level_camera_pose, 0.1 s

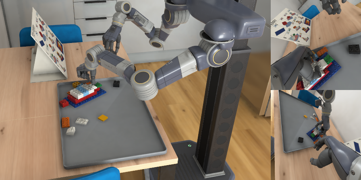R -96 766 1554, 0 100 0, -51 0 -86, 36, tips 15 21 124, 23 73 126, 6 72 126, -10 40 66, -21 39 60. L -205 841 1373, 0 100 0, 55 0 -84, 13, tips 17 -26 106, 17 -65 108, 6 -44 74, -10 -40 66, -22 -39 60. Base. Camera 907, 1 54 84, 100 -2 0
R476691639500600500449500414036t500500500i500500500m500500500r500500500l500500500 L449710593500600500555500416013t500500500i500500500m500500500r500500500l500500500 B500500500

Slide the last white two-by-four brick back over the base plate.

L447711590500600500566500424011t500498500i501503499
